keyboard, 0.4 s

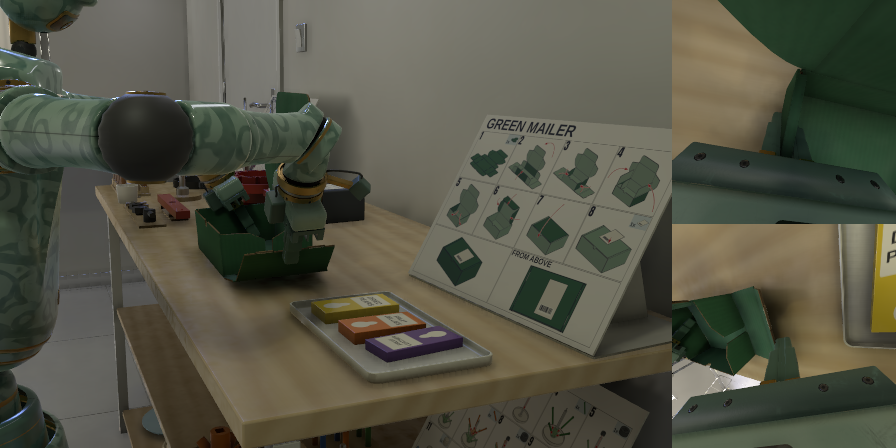R -67 264 1098, -14 87 47, 31 49 -81, 0. L -165 305 1459, 45 87 17, 34 0 -94, 9. Base. Camera 332, 0 19 98, 100 0 0

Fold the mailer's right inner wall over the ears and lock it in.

R> a17 r47 w52 i1 l3 L> a1 f2 s1 x1
